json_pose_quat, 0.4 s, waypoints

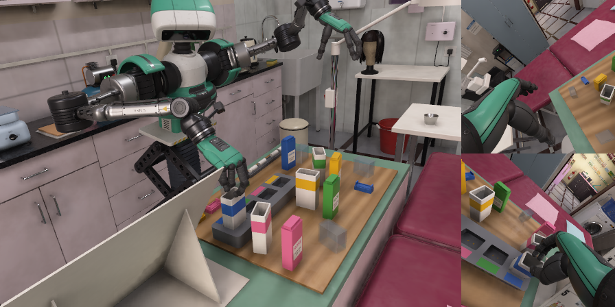R 546 -374 142, 0 0 -100, 100 1 0, 17, tips 15 31 124, 23 64 125, 6 63 125, -10 41 63, -21 40 57. L 584 168 365, 1 -1 -100, -100 0 -1, 96, tips 15 12 123, 21 -106 124, 4 -106 125, -13 -107 122, -28 -104 102. Base. Camera 997 -918 546, -58 71 -40, 79 60 -9
{"right": {"position": [0.546, -0.374, 0.142], "rotation": [0.001, -0.702, -0.712, 0.000], "gripper": 0.017, "thumb": [0.015, 0.031, 0.124], "index": [0.023, 0.064, 0.125], "middle": [0.006, 0.063, 0.125], "ring": [-0.010, 0.041, 0.063], "little": [-0.021, 0.040, 0.057]}, "left": {"position": [0.584, 0.168, 0.365], "rotation": [0.000, 0.707, -0.707, 0.004], "gripper": 0.096, "thumb": [0.015, 0.012, 0.123], "index": [0.021, -0.106, 0.124], "middle": [0.004, -0.106, 0.125], "ring": [-0.013, -0.107, 0.122], "little": [-0.028, -0.104, 0.102]}, "base": [0.000, 0.000, 0.000]}

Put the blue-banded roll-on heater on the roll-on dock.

{"right": {"position": [0.574, -0.375, 0.157], "rotation": [-0.001, -0.663, -0.749, 0.000], "gripper": 0.030, "thumb": [0.015, 0.022, 0.125], "index": [0.023, 0.072, 0.126], "middle": [0.006, 0.072, 0.125], "ring": [-0.010, 0.041, 0.066], "little": [-0.021, 0.039, 0.059]}}
